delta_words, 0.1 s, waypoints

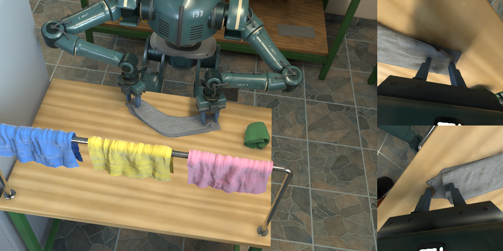R -130 1391 1190, 6 100 -5, 77 -8 -63, 44. L 182 1392 1108, 4 99 -16, 97 1 26, 44. Base. Camera 2210, 6 79 61, 100 -7 0

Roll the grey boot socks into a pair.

R down 2 tipaway 0 close 6 L down 1 tipright 1 B500500500
